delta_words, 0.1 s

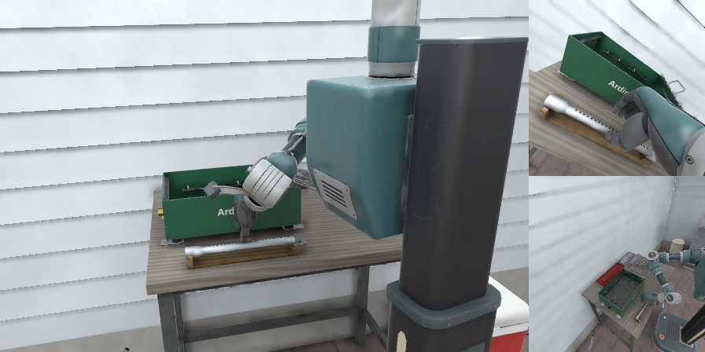R -63 433 883, -14 97 20, -19 -23 96, 35, tips 15 22 124, 21 72 126, 4 72 125, -13 72 121, -27 74 110. Base. Camera 1284, -1 32 95, 100 3 0

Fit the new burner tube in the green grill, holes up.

R left 1 down 20 tipaway 0 open 1t500500500i500500500m500501500 B500500500
